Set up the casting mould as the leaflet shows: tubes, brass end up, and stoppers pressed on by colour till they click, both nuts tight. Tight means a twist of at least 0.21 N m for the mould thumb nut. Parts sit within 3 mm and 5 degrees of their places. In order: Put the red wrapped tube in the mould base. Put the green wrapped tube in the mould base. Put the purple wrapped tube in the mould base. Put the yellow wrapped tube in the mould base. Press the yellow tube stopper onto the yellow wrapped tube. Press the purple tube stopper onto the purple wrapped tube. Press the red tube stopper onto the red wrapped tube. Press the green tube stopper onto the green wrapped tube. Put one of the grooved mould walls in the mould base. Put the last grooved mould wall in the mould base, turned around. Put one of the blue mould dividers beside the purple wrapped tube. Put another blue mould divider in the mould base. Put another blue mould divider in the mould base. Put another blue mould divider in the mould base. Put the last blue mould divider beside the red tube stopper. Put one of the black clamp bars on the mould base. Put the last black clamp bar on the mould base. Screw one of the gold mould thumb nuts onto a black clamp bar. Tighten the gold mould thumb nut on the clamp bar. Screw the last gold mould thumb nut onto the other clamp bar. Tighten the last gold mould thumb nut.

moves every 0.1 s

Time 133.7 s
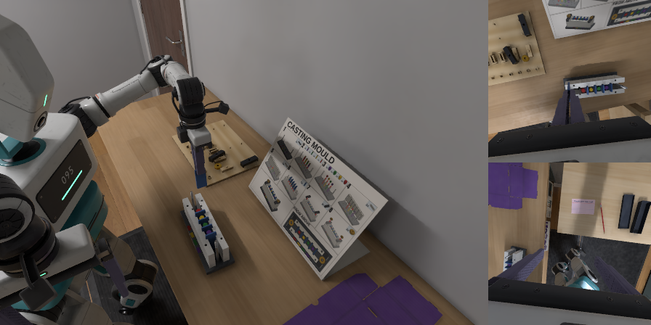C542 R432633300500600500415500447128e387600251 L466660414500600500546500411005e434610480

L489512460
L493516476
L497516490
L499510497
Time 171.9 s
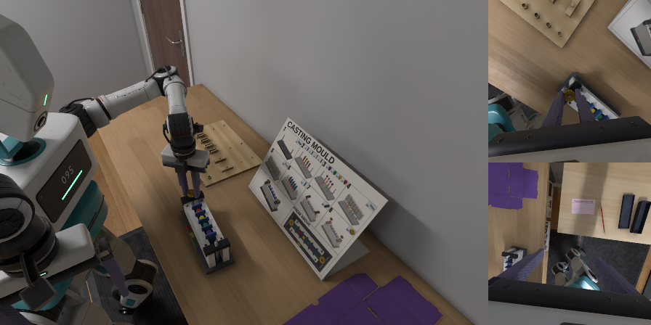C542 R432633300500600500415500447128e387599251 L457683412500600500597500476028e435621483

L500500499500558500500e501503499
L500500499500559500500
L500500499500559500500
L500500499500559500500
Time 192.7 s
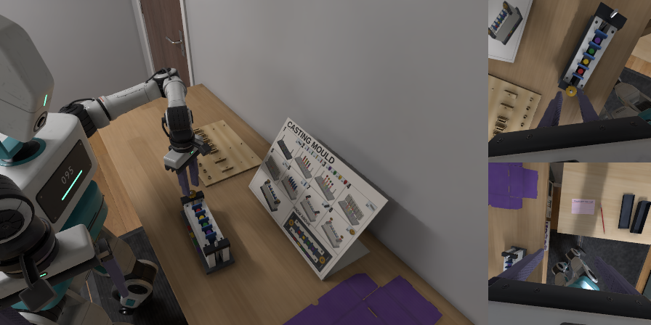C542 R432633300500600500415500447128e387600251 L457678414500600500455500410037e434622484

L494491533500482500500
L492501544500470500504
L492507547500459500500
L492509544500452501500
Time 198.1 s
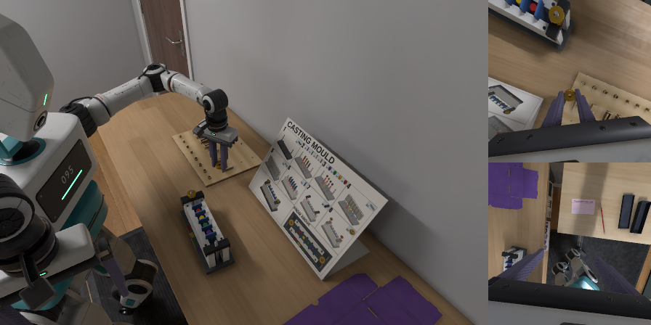C542 R432633300500600500415500447128e387600251 L477686445499600500411499545028e423624496

L513489440500483499500e534492462
L510489439499483499500
L507489439499483499500
L505489439500484500500
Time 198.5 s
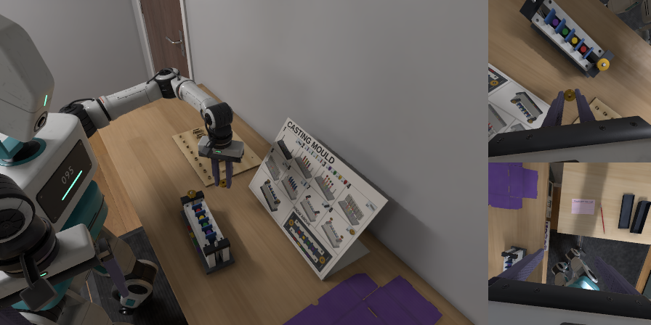C542 R432633300500600500415500447128e387600251 L482681418500600500402500520028e438621478

L503489439500484500500
L500490439499484499500
L498490439499486499500
L496490439500489500500
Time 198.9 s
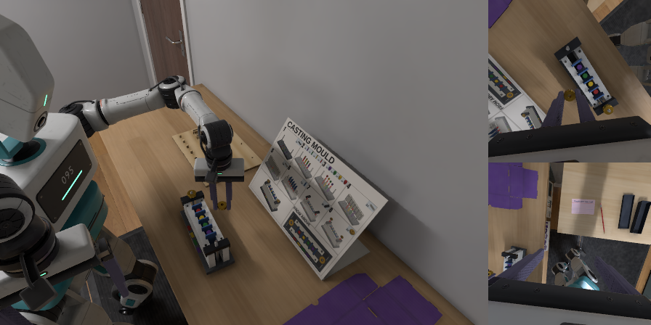C542 R432633300500600500415500447128e387600251 L483676391500600500400500497028e446617456

L494491441500493500500
L493494447499495499500
L495500462
L497505478
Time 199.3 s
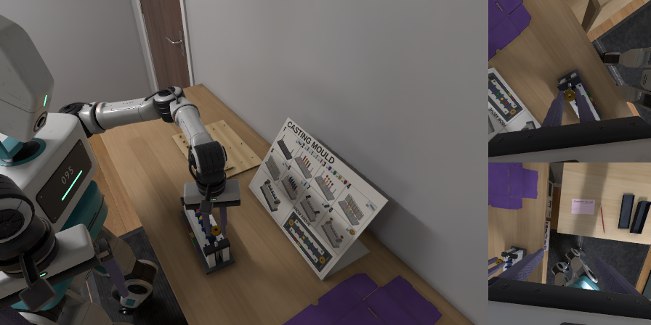C542 R432633300500600500415500447128e387600251 L480674368500600501401500488028e448615435

L499505491
hold
hold
hold
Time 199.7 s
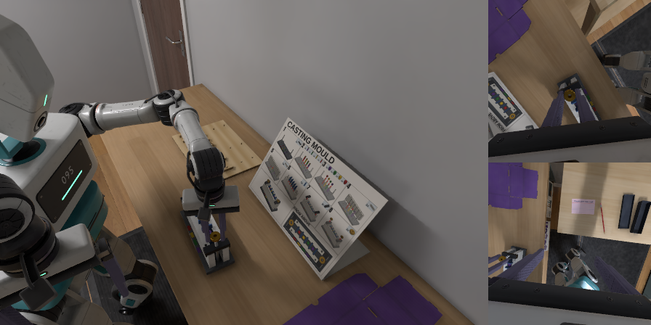C542 R432633300500600500415500447128e387600251 L480675366500600500401500489028e448616433

hold
L500504501
L500509501
L501510501
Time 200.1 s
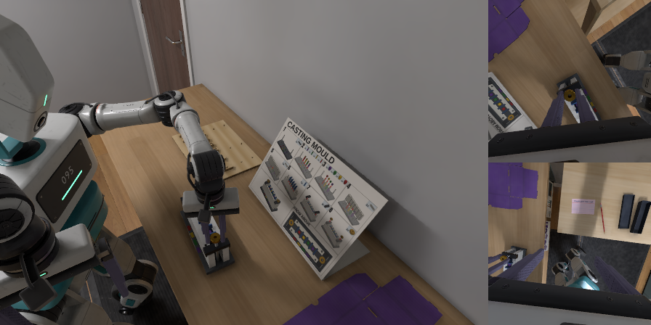C542 R432633300500600500415500447128e387600251 L480678366500600500401500489028e448617434

L501508500
L500507500
L500508500
L500507500
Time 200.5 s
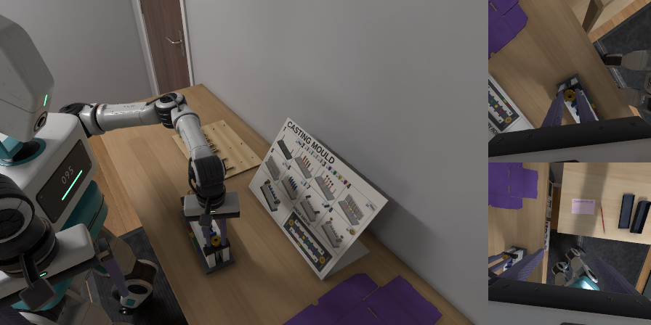C542 R432633300500600500415500447128e387600251 L480681366500600500401500489028e448618434

L500506500
L500504500
hold
hold
L500502500500524500500
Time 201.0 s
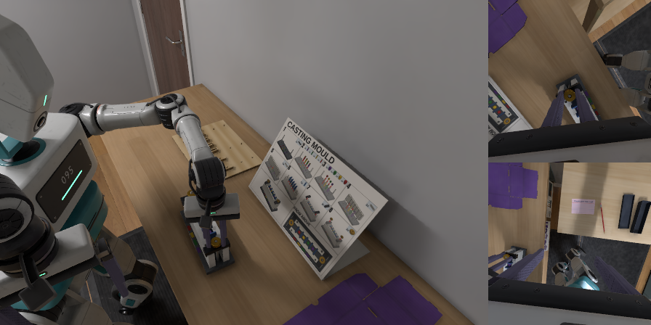C542 R432633300500600500415500447128e387600251 L480682366500600500401500489028e448619434

L500502500500549500500
L500502500500558500500
L500502500500559500500
L500502500500559500500
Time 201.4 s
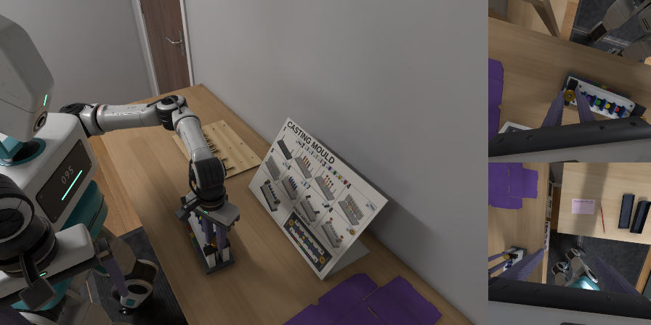C542 R432633300500600500415500447128e387600251 L480682366500600500423500564028e449620434

L500501500500559500500
L500501500500559500500
L500501500500559500500
L500501500500558500500
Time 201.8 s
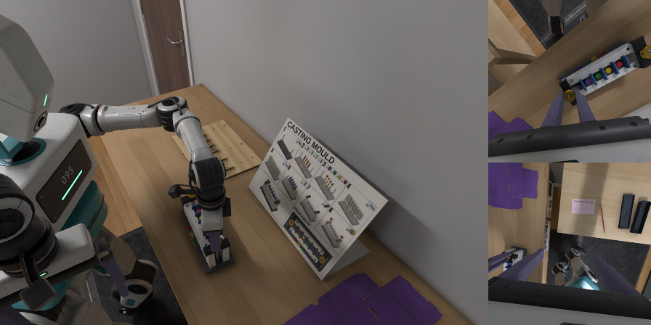C542 R432633300500600500415500447128e387600251 L480682366500600500502500600028e449622434

L500501500500558500500
L500501500500558500500
L500501500500558500500
L500501500500558500500
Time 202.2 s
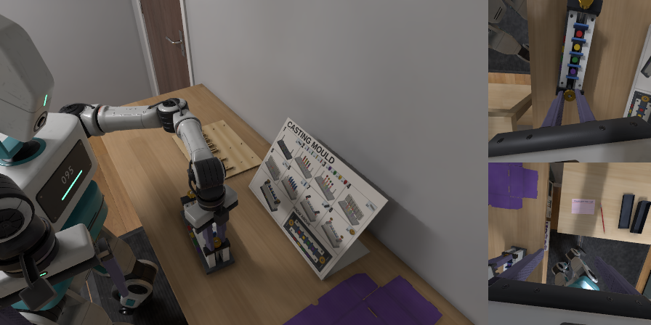C542 R432633300500600500415500447128e387600251 L480682366500600500579500561028e449623434

L500501500500558500500
L500501500500559500500
L500501500500559500500
L500501500500558500500
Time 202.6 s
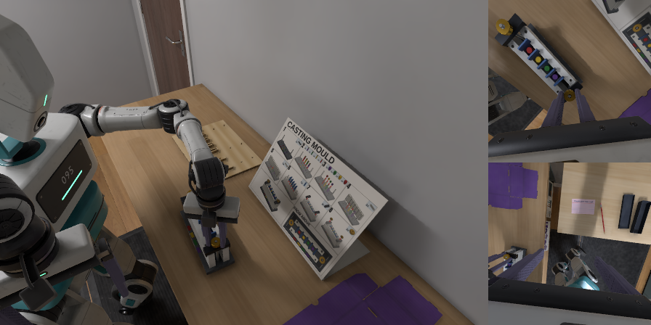C542 R432633300500600500415500447128e387600251 L480682366500600500597500477028e449623434

L500501500500558500500
L500501500500558500500
L500501500500558500500
L500501500500558500500
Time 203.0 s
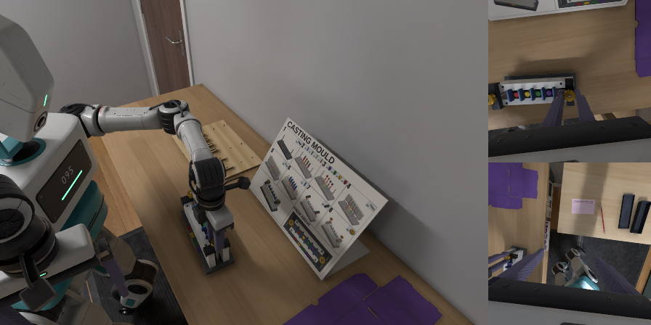C542 R432633300500600500415500447128e387600251 L480683366500600500543500410028e449624434

L500501500500558500500
L500501500500558500500
L500501500500559500500
L500501500500559500500
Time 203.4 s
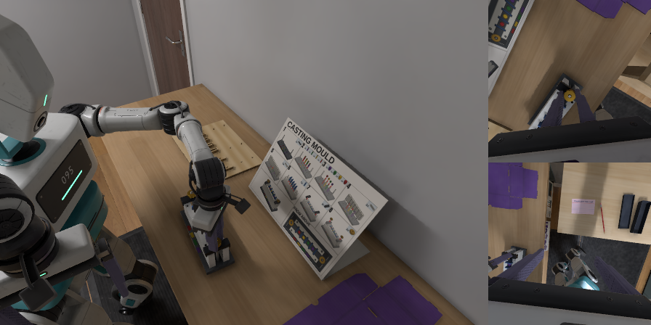C542 R432633300500600500415500447128e387600251 L480683366500600500457500410028e449625434

L500501500500554500514
L500501500500533500509
L500501500500511500500
hold
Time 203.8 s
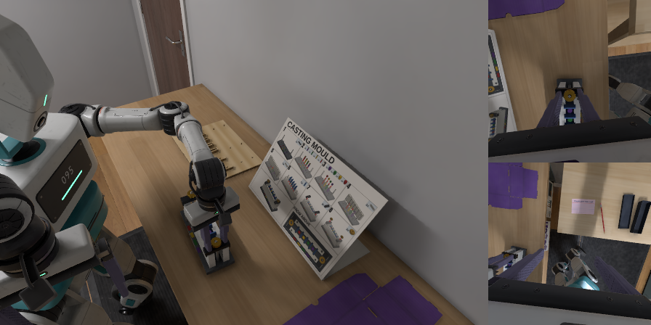C542 R432633300500600500415500447128e387600251 L480683366500600500418500443042e449625434

hold
hold
hold
hold
L500499500500475500500
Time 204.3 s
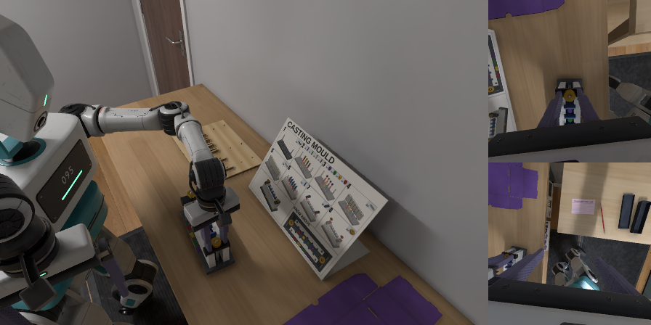C542 R432633300500600500415500447128e387600251 L480683366500600500421500439037e449625434

L500499500500450500500
L500500501500443500500
L500500501500442500500
L500500500500441500500
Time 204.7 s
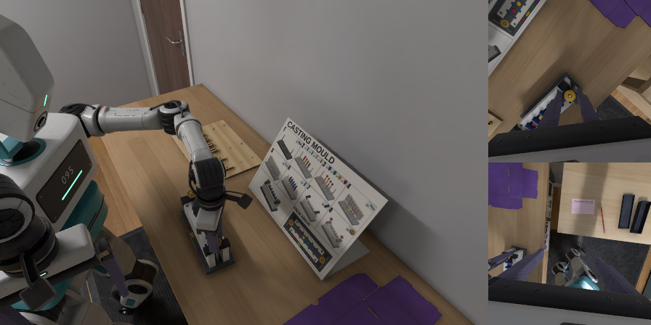C542 R432633300500600500415500447128e387600251 L480683366500600500496500400037e449625434

L500500500500442500500
L500500500500442500500
L500500500500441500500
L500500499500441500500
